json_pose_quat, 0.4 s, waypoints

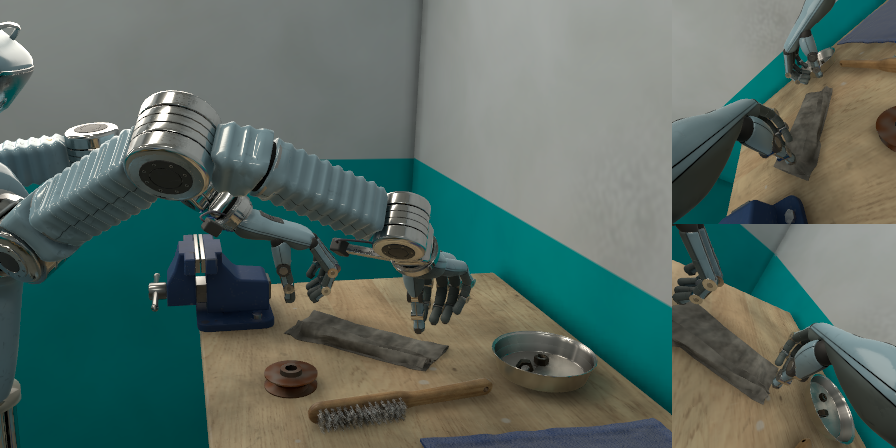R 436 -615 76, 0 0 -100, 99 10 0, 22, tips 16 70 129, 25 109 128, 6 108 127, -11 109 123, -27 112 106. L 412 -407 76, 1 0 -100, -72 69 -1, 21, tips 16 -70 129, 25 -108 127, 6 -108 127, -11 -109 123, -28 -112 106. Camera -475 -1027 500, 81 51 -27, 54 -84 3
{"right": {"position": [0.436, -0.615, 0.076], "rotation": [0.002, -0.670, -0.743, 0.001], "gripper": 0.022, "thumb": [0.016, 0.070, 0.129], "index": [0.025, 0.109, 0.128], "middle": [0.006, 0.108, 0.127], "ring": [-0.011, 0.109, 0.123], "little": [-0.027, 0.112, 0.106]}, "left": {"position": [0.412, -0.407, 0.076], "rotation": [0.002, -0.393, 0.920, -0.003], "gripper": 0.021, "thumb": [0.016, -0.070, 0.129], "index": [0.025, -0.108, 0.127], "middle": [0.006, -0.108, 0.127], "ring": [-0.011, -0.109, 0.123], "little": [-0.028, -0.112, 0.106]}}

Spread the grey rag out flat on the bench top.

{"right": {"position": [0.436, -0.607, 0.052], "rotation": [0.000, -0.671, -0.742, -0.002], "gripper": 0.025, "thumb": [0.016, 0.068, 0.127], "index": [0.025, 0.111, 0.128], "middle": [0.006, 0.110, 0.127], "ring": [-0.011, 0.111, 0.123], "little": [-0.027, 0.114, 0.106]}, "left": {"rotation": [0.000, -0.393, 0.920, 0.000], "middle": [0.006, -0.109, 0.127]}}
